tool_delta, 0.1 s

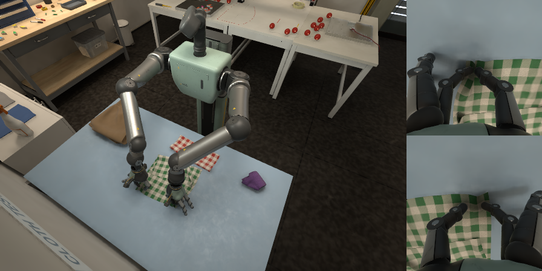R -330 1000 406, -8 98 -19, -91 0 42, 25, tips 0 -22 145, 23 101 130, 0 21 147, -23 102 129. L -144 1004 322, -12 97 -21, -89 -1 45, 0, tips 0 10 146, 23 -78 145, 0 -8 147, -23 -89 140. Base. Camera 1824, 0 80 60, 100 0 0

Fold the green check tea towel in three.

R500501504t500500500i500501498m500500500r500500500 L499499503500500500499t500485493i500500500m500522489r500499500 B500500500
